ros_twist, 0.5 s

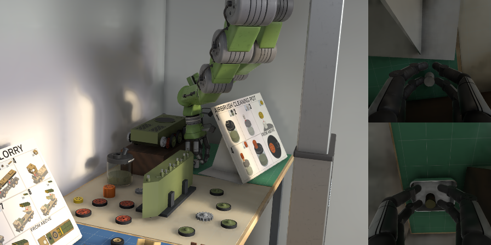R 440 -545 35, 0 0 -100, 6 100 0, 31, tips 18 -24 147, 18 24 146, -18 24 146, -18 -24 147. L 323 -241 34, -21 0 -98, 24 97 -5, 6, tips 19 12 145, 18 -10 145, -18 -18 147, -18 18 147. Base. Camera -172 1569 639, 29 -93 -24, -95 -31 4

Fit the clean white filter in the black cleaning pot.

right_twist: {linear: {x: -0.014, y: 0.006, z: 0.192}, angular: {x: 0.00, y: 0.00, z: 0.00}}
right_gripper: {position: 0.035}
right_thumb: {thumb_x: 0.000, thumb_y: -0.004, thumb_z: 0.000}
right_index: {index_x: 0.000, index_y: 0.004, index_z: 0.000}
right_middle: {middle_x: 0.000, middle_y: 0.005, middle_z: 0.000}
right_ring: {ring_x: 0.000, ring_y: -0.004, ring_z: 0.000}
left_twist: {linear: {x: 0.042, y: -0.019, z: 0.185}, angular: {x: 0.00, y: 0.00, z: 0.00}}
left_gripper: {position: 0.006}
left_thumb: {thumb_x: 0.000, thumb_y: 0.000, thumb_z: 0.000}
left_index: {index_x: 0.000, index_y: 0.000, index_z: 0.000}
left_middle: {middle_x: 0.000, middle_y: 0.000, middle_z: 0.000}
left_ring: {ring_x: 0.000, ring_y: 0.000, ring_z: 0.000}
cmd_vel: {linear: {x: 0.000, y: 0.000}, angular: {z: 0.000}}
